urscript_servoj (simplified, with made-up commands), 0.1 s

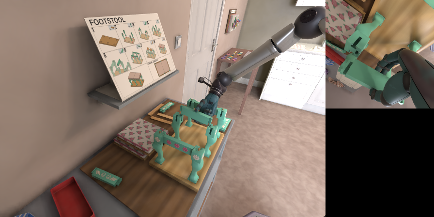R joints 55 73 30 76 26 57 49, 577 -124 237, 32 95 0, 6 -1 -100, 34, tips 15 21 124, 24 70 125, 6 70 126, -10 43 56, -22 42 51. Torso joints 867. Base. Camera 506 487 659, 30 -78 -55, -93 -36 1
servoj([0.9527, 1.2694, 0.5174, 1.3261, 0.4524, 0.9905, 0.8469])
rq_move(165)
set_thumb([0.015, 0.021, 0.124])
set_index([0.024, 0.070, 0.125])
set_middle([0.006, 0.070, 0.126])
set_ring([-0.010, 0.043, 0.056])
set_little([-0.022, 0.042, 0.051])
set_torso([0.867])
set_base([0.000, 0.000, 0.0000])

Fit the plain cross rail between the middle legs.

servoj([0.9488, 1.2699, 0.5135, 1.3191, 0.4449, 0.9924, 0.8426])
rq_move(206)
set_thumb([0.016, 0.033, 0.122])
set_index([0.023, 0.063, 0.124])
set_middle([0.006, 0.064, 0.124])
